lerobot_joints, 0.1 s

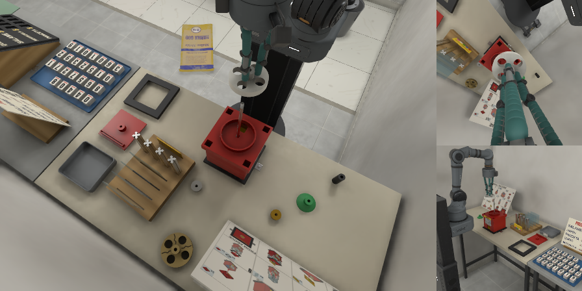R joints -52 66 -2 104 -28 94 49, 406 64 353, 0 1 -100, -100 3 0, 21. Torso joints 854. Base. Camera 755 191 754, -35 -21 -91, -50 86 -1
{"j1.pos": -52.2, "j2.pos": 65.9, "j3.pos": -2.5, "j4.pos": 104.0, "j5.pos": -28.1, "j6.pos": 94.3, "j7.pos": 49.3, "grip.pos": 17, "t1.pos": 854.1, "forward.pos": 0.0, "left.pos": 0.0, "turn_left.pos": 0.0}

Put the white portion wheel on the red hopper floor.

{"j1.pos": -48.9, "j2.pos": 64.6, "j3.pos": 0.0, "j4.pos": 100.1, "j5.pos": -29.1, "j6.pos": 96.2, "j7.pos": 45.9, "grip.pos": 0, "t1.pos": 854.1, "forward.pos": 0.0, "left.pos": 0.0, "turn_left.pos": 0.0}
